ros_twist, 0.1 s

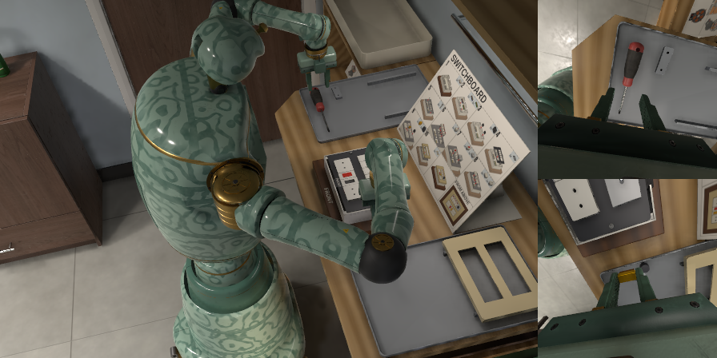R 418 -196 130, 0 -1 -100, 100 -9 0, 29. L 408 369 110, 0 0 -100, 100 -2 0, 44. Base. Camera 85 -1005 1242, 6 67 -74, 97 -21 -11

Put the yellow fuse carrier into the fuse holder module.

right_twist: {linear: {x: -0.050, y: 0.231, z: 0.010}, angular: {x: 0.01, y: -0.06, z: 0.12}}
right_gripper: {position: 0.000}
left_twist: {linear: {x: 0.000, y: 0.000, z: 0.000}, angular: {x: 0.00, y: 0.00, z: 0.00}}
left_gripper: {position: 0.044}
cmd_vel: {linear: {x: 0.000, y: 0.000}, angular: {z: 0.00}}
